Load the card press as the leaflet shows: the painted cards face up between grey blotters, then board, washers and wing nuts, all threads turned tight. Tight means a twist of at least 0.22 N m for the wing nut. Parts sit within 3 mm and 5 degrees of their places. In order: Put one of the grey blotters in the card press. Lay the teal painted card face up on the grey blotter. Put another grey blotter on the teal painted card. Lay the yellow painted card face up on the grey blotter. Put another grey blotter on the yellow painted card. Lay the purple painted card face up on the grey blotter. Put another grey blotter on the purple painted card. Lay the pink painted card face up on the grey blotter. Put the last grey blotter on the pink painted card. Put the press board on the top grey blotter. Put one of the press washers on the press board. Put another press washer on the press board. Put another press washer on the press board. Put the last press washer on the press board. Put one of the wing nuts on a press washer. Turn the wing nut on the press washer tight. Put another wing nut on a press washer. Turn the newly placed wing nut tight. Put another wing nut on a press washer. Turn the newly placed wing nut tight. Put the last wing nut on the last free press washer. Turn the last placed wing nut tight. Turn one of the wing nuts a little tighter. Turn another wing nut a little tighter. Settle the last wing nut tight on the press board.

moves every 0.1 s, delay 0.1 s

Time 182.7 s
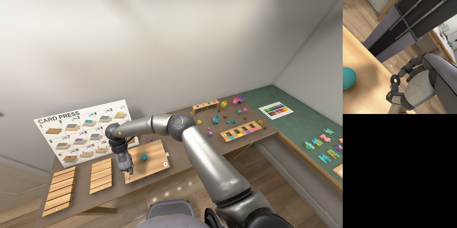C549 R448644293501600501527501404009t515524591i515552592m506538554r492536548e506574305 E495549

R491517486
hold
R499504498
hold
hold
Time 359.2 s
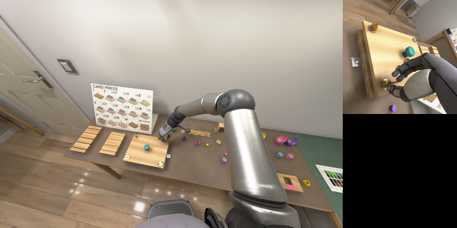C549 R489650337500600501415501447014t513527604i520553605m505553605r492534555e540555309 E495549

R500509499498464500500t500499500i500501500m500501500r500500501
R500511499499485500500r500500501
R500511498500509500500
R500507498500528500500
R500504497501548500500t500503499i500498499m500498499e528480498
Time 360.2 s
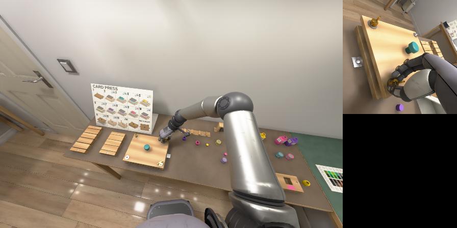C549 R489655336500600500404500473012t512527603i519551605m505552605r492534555e543556309 E495549

R497499499500573500500t502512496i500498499
R497499500500570499500t502510497r500500498e529514497
R497499500500566499500t501508497i500501500m499495498r500500498
R498499500500561499500t502506498i500502501m499496499r500500498
R498499501501557499500t502505499i500503501m500497499r500500498
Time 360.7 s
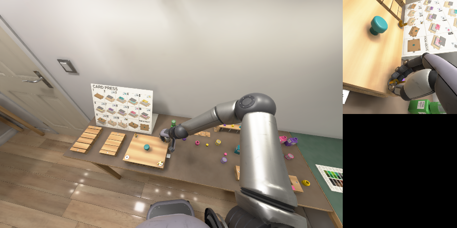C549 R488655336500600499423500564008t512529603i519548603m505552605r492534551e555557307 E495549

R498499501501555499500t502504499m500497499r500500498
R499499502501554499500t503502500i500502501m500498499r500501498
R499499502501554500500t503503499e473518508
R500499502501553500500t504503499r500501499
R500499501501552500500r500501500
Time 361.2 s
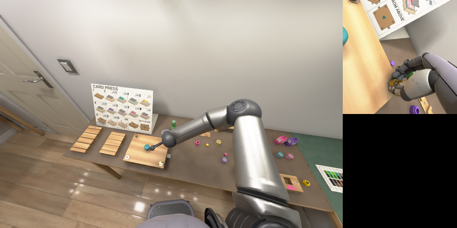C549 R488655337500600499487501599012t511528604i519551605m506553605r492535548e550564310 E495549

R500499501501548499500
R500499500501541499500t505506499m499496499
R500499500500528499500t506507498i500499499m499496498r500500499
Rm499495498
Rm499496498
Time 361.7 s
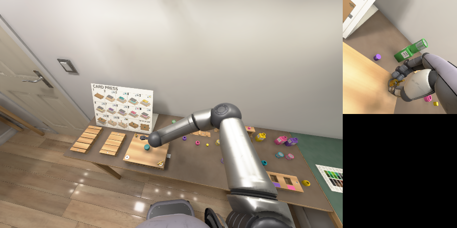C549 R488655337500600500546500589012t510527604i519551605m506553605r492536548e540569311 E495549

Rt507508498i500499500m499495498r500501499
Rt507510498i500498500m499493498
Rt507511497m499493497
Rt507510497
Rt507507498i500501500m499495498
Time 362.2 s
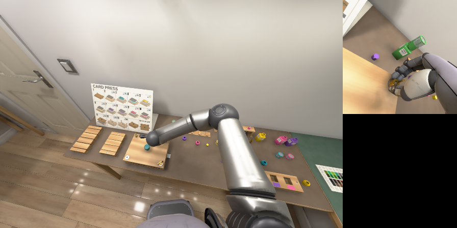C549 R488655337500600499550500587010t510528604i519549604m506553605r492536547e539570312 E495549

Rt507506498
R501499500501509500500t506504499i500502501m499496499
R501499501501525500500r500500501e489512501
R501499501501540500500i500501500
R501500501500550500500r500499501
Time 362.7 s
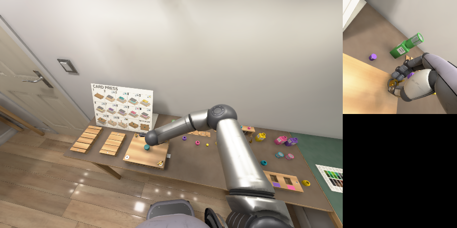C549 R488655338500600500561500580012t510527604i519551605m506553605r492537547e538571312 E495549

R501500500500554500500t506505499i500501500m499497499
R501499500500555500500m499497498
R502499499500555499500t507507498
R502499499500554499500e480514496
R502499498500551499500t505509498i500498499m499495498
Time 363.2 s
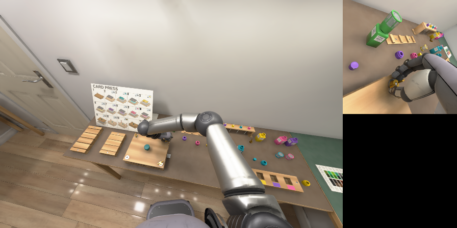C549 R489655338500600500598500521014t508526604i519551605m506553605r492536548e530578311 E495549

R502499498500546500500t505510498i500497499m499494498e482505498
R501499498500540500500t506512497i500497499m499493498
R501499497500535500500r500501499
R501499497500532500500
R501499497500530500500t508509498
